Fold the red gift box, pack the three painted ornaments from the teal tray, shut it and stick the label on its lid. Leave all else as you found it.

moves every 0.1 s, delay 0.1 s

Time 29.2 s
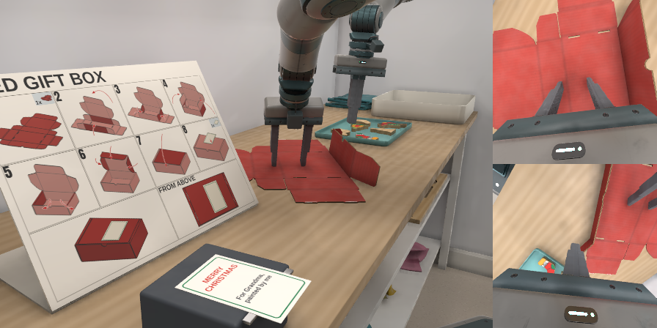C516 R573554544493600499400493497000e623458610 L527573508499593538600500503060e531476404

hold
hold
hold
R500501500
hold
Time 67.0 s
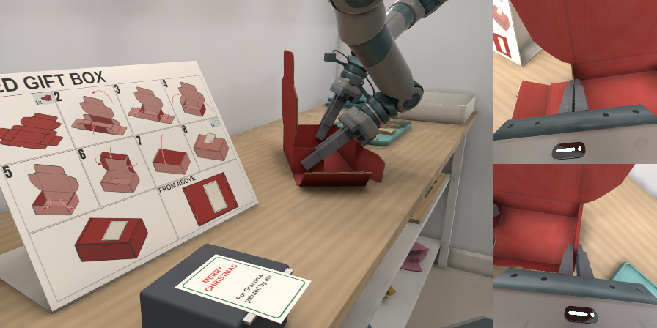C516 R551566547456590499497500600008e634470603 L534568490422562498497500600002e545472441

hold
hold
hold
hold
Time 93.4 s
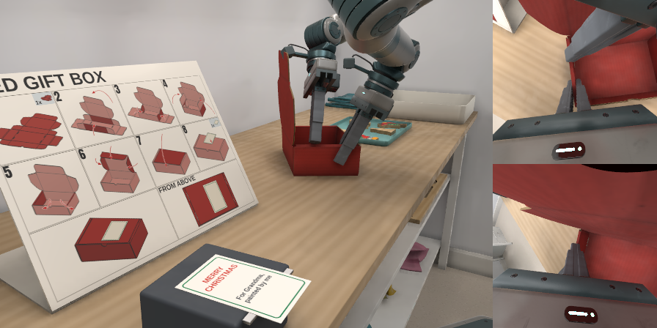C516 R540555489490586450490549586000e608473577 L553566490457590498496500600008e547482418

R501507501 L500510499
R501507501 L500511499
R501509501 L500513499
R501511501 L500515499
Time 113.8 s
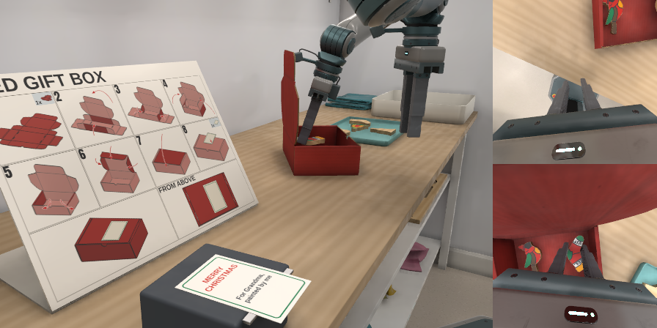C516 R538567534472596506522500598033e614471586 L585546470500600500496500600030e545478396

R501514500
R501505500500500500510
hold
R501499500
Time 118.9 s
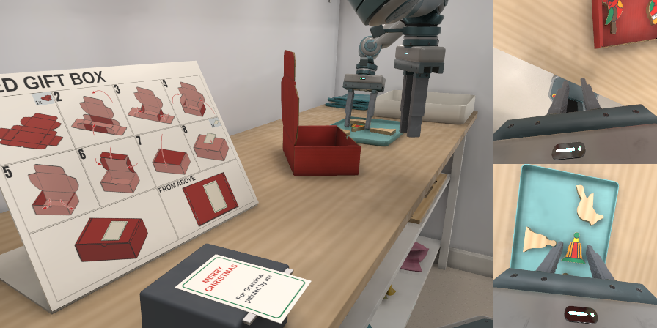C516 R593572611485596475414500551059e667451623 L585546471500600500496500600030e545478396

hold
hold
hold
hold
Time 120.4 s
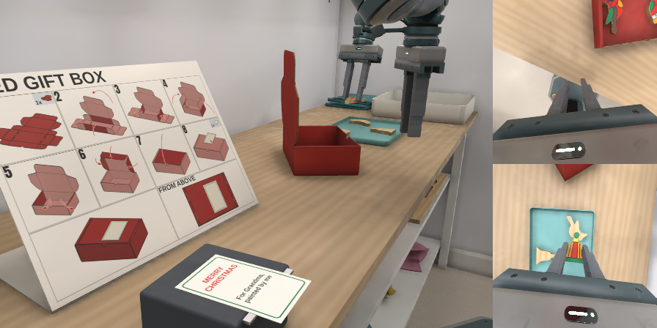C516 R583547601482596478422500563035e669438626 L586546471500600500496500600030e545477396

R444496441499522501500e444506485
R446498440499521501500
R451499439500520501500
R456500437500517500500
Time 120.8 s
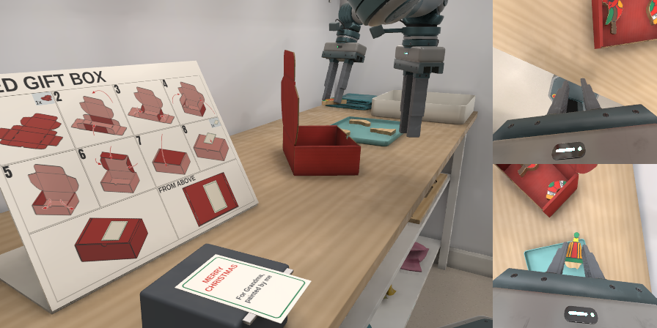C516 R561546578476596483443500582035e646441620 L585546471500600500496500600030e545478396

R464501434500515500500
R471502432500512500500e450514470
R481503432500508501500e456515470
R488503432500505501500e460514470
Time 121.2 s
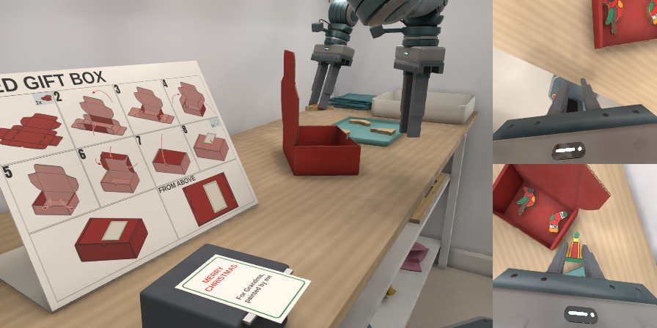C516 R549547555474596487456500590035e628446610 L585546471500600500496500600030e545478396

R495504432
R498504432
R500504432
R501504436
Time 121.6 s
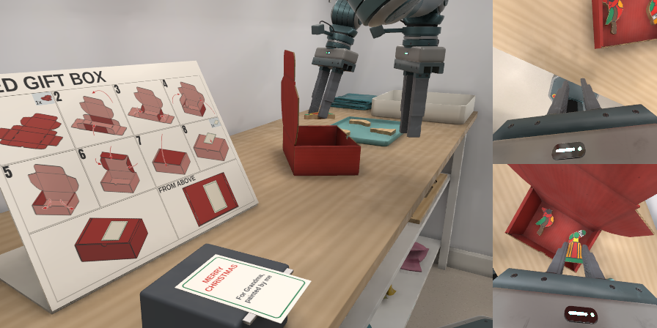C516 R547548534473596488458500591035e619450602 L585546471500600500496500600030e545478396

R502503455e478510475
R502501477e488504486
hold
R502499500499500500500
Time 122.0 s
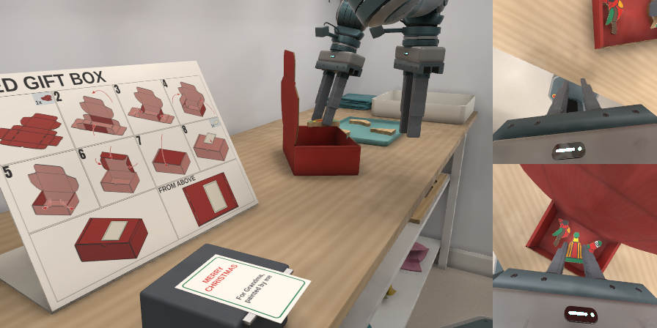C516 R548550519473596488458500591035e611455593 L585546470500600500496500600030e545478396

hold
R501502500
R501519499
R501538499
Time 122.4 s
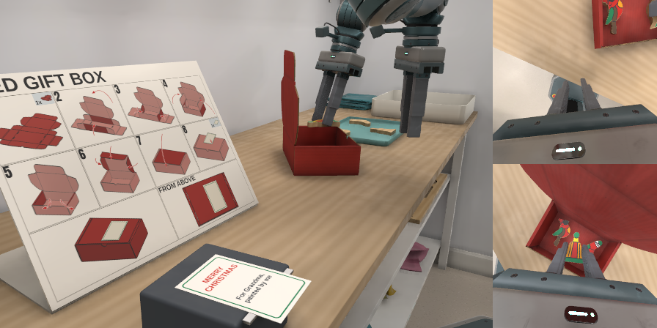C516 R548550519473596487458500591035e611455593 L585546471500600500496500600030e545478396

R502550499
R502549499e502529485
R502538499
R501526500
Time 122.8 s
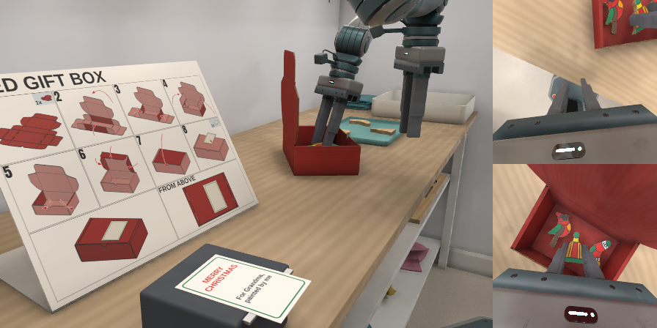C516 R548568519474596487458501591035e612466588 L585546470500600500496500600030e545478396

R501514500
R501506500500500500510
hold
hold
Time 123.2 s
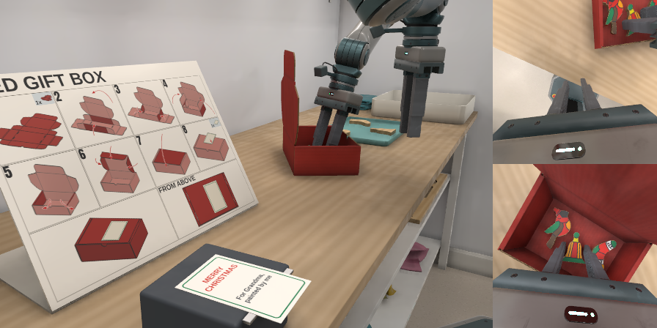C516 R548572519474596487458501591045e613468587 L585546470500600500496500600030e545478396

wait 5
R501499501
hold
hold
hold
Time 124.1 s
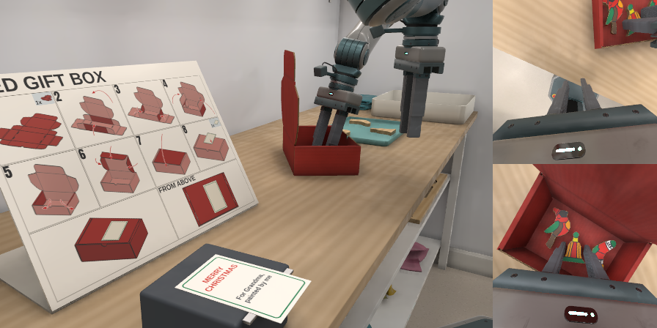C516 R548572519474596487458501591045e613468587 L585546470500600500496500600030e545478396

R501477500 L487488505500515500500
R501456500 L474476510500530500500
R501440500e494465515 L463467514500540500500e474451507
R502438501e493461515 L462466515500543499503e475449507
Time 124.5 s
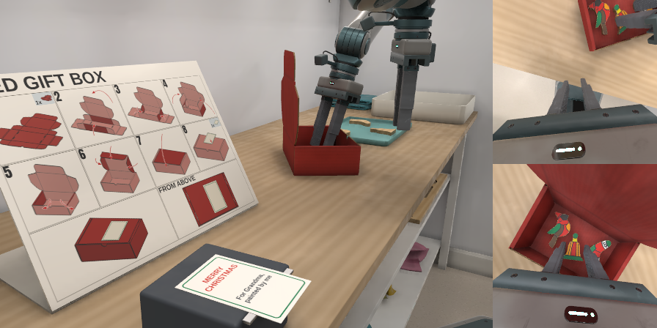C516 R548560519473596487458500591045e612462590 L578540473500600500524500597030e540468398

R502436505502496499500 L461465515500544499500
R502437512503490497496 L461465514500544499500
R503442527506479494500 L460465514501544500500
R504449541508469492496 L458467513501543500500
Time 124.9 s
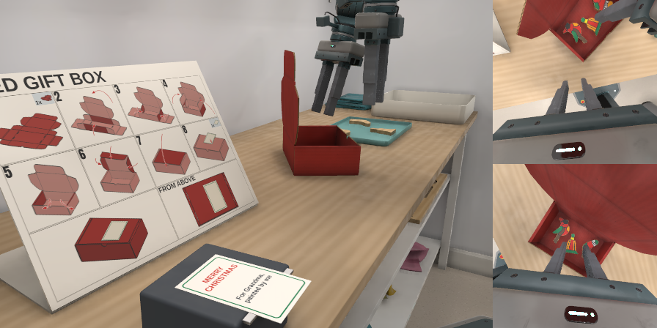C516 R548539523477597488448498585041e611445596 L564528478501600500570499571033e533452400

R504455552510461490500 L455470512501541500500
R503459557511458489497 L451474510500539500500
R496462555511456489500 L449480506500533500500
R486466549510456490500 L448487502500527500500
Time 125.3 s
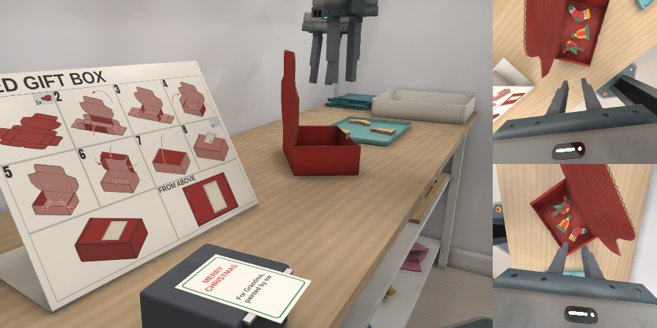C516 R549524543494600494414498551034e612428601 L546518482502600500595498531033e531441399

R470474533508460493500 L448491499501523500500e498485497
R456482517505466496500 L450494498501520500500
R448488505503472499500e465498463 L465496498500514501500
R448492499501478500500
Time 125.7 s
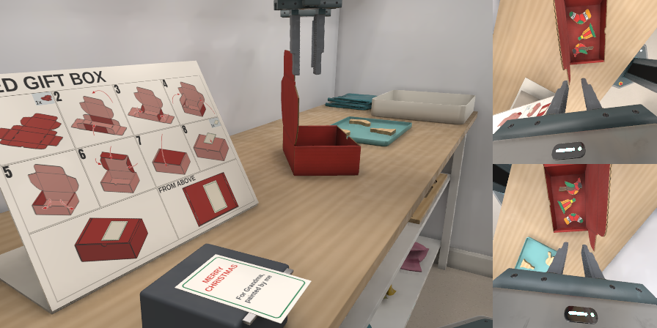C516 R535517551502600499400503509034e604424593 L529516482503600500600497507033e530437398

R464495498501486501500 L497498500500502501500
R483497498500493501500
hold
hold
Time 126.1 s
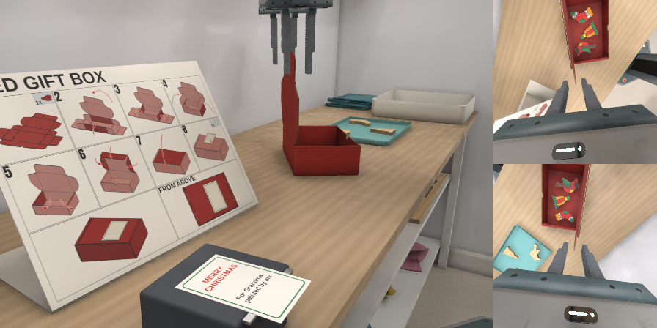C516 R526515551502600500400502496034e599424586 L528516482502600500600498505033e530436398

hold
R501500500
hold
R501500500
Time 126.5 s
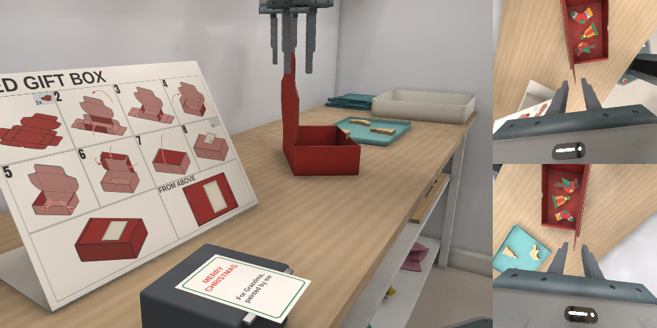C516 R526515551502600500400502496034e599425586 L528516482502600500600498505033e530436398

R501500500
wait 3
R502510501 L502510501
R503521503 L503521502
R503529503 L503529502
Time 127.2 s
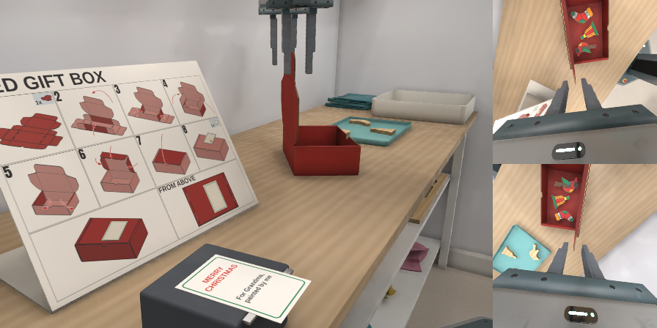C516 R525516551502600500400502496034e599425586 L528516482502600500600498505033e530437398

R502530502 L502530502
R502530500 L502531501
R502529500e495518491 L502529500
R502520500 L502520499500499501500
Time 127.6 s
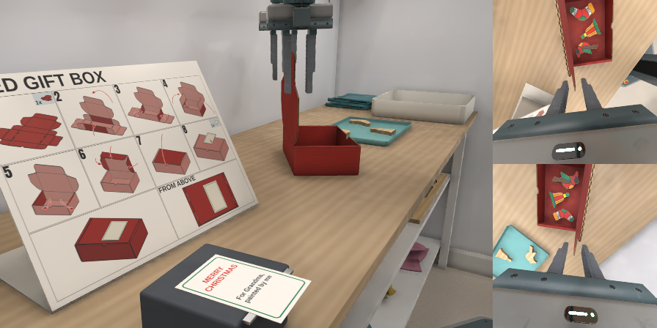C516 R526529552502600500400502496034e598434585 L529529483503600500600498505033e531445400

hold
hold
L501499500
hold
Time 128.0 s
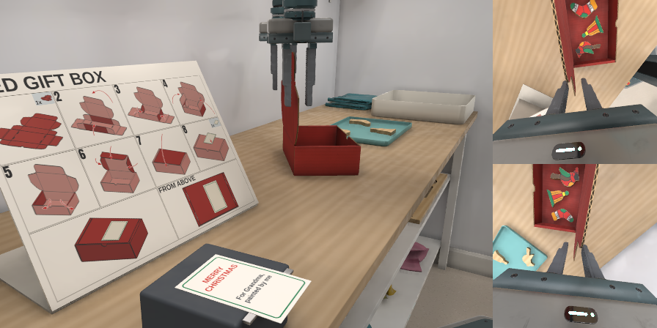C516 R526533552502600500400502496034e598435584 L529533483502600500600498506033e532446400

R501499500501501500466 L501499500500500500467
hold
R501499499500500500500
hold
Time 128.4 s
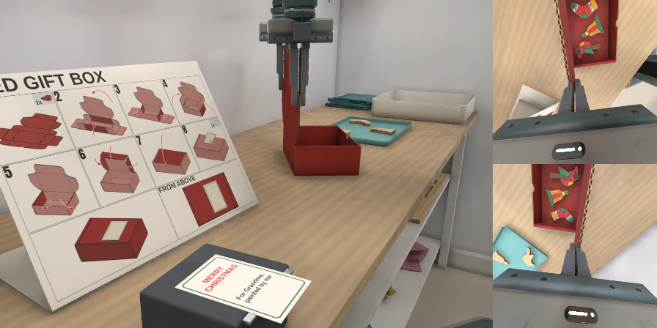C516 R526533552502600501400502497002e598435584 L529533483502600500600498506002e532446400

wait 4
R502498499 L501498501
hold
hold
R502498499
hold
hold
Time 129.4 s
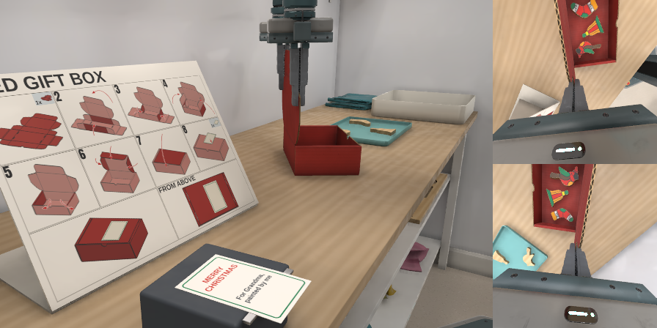C516 R526532552502600501400502497002e598434584 L529532483502600500600498506002e532446400

R505498499500512500500 L504499501500489500500
R508498498500523500500 L507499502500477500500
R510498497500531501500 L510498503500469500500e501505503
R511498496500534501500 L511498504499466500500e500503506
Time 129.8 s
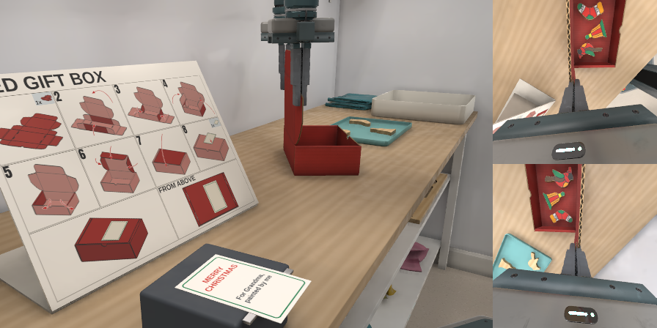C516 R528532552502600501402502518002e599434586 L530532483502600500596498526002e532447400

R511499496500535500500 L510498505499466500500
R510499495500535500500 L510499506500466500500
R509499494500534500500e501499501 L509499507500466500500
R509499493500534500500e500498500 L509499508500465500500
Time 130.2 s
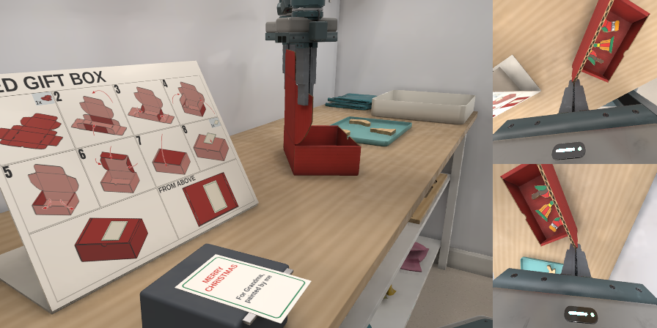C516 R531532551502600501415501552002e600434587 L533532484502600500581499559002e532448401

R509498492500535500500 L508499509500465500500
R508498491500535500500 L507499509500466500500
R507498491500535500500 L506499509500466500500
R506499490500534500500 L505499510499466499500
